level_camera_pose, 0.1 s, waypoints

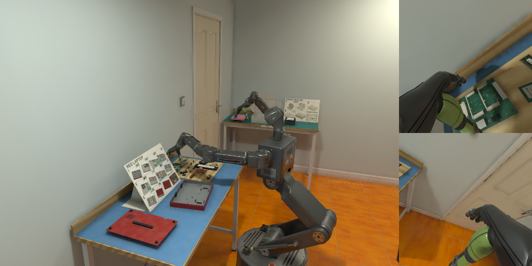R 358 559 2334, 0 100 0, -81 0 58, 96, tips 15 -12 123, 21 106 124, 4 106 125, -13 107 122, -28 104 102. L -193 795 1946, 1 100 0, 93 -1 -35, 96, tips 15 12 123, 24 -105 124, 6 -106 125, -10 -41 66, -22 -39 60. Base. Camera 877, 0 29 96, 100 0 0
R589640833500600500419500558096t500500500i500500500m500500500r500500500l500500500 L452699736501600500593499465096t500500500i500500500m500500500r500500500l500500500 B500500500

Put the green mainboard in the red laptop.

Li499500500l501500501
